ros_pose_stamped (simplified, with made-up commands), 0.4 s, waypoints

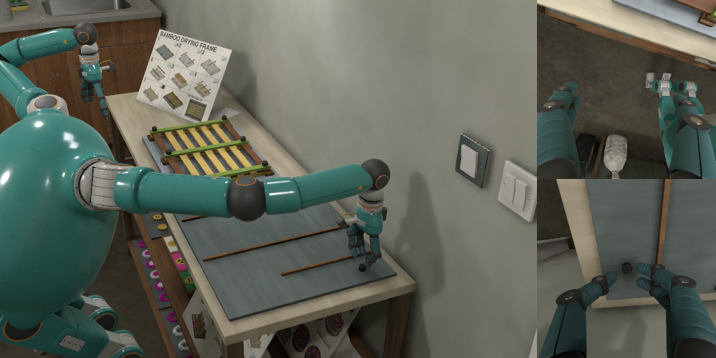R 570 -575 52, 0 5 -100, 22 97 5, 26, tips 0 -22 145, 12 21 147, -12 21 146. L 291 404 190, 0 0 -100, 0 -100 0, 126, tips 0 75 145, 12 -74 147, -12 -74 147. Base. Camera -344 -1458 958, 51 71 -48, 82 -58 0
right_pose: {position: {x: 0.5696, y: -0.5748, z: 0.0516}, orientation: {x: -0.111, y: -0.994, z: -0.023, w: 0.000}}
right_gripper: {position: 0.0262}
right_thumb: {thumb_x: 0.0000, thumb_y: -0.0221, thumb_z: 0.1454}
right_index: {index_x: 0.0115, index_y: 0.0213, index_z: 0.1465}
right_middle: {middle_x: -0.0115, middle_y: 0.0211, middle_z: 0.1463}
left_pose: {position: {x: 0.2907, y: 0.4038, z: 0.1904}, orientation: {x: -1.000, y: 0.000, z: 0.000, w: 0.002}}
left_gripper: {position: 0.1261}
left_thumb: {thumb_x: 0.0000, thumb_y: 0.0751, thumb_z: 0.1454}
left_index: {index_x: 0.0115, index_y: -0.0740, index_z: 0.1466}
left_middle: {middle_x: -0.0115, middle_y: -0.0740, middle_z: 0.1466}
base: {forward: 0.0000, left: 0.0000, turn_left: 0.000}

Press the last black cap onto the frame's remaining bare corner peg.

right_pose: {position: {x: 0.5696, y: -0.5753, z: 0.0446}, orientation: {x: -0.115, y: -0.993, z: -0.020, w: -0.003}}
right_gripper: {position: 0.0264}
right_thumb: {thumb_x: 0.0000, thumb_y: -0.0222, thumb_z: 0.1453}
right_index: {index_x: 0.0115, index_y: 0.0210, index_z: 0.1459}
right_middle: {middle_x: -0.0115, middle_y: 0.0217, middle_z: 0.1462}
left_pose: {position: {x: 0.2906, y: 0.4040, z: 0.1904}, orientation: {x: -1.000, y: 0.000, z: 0.001, w: 0.000}}
base: {forward: 0.0000, left: -0.0004, turn_left: 0.000}
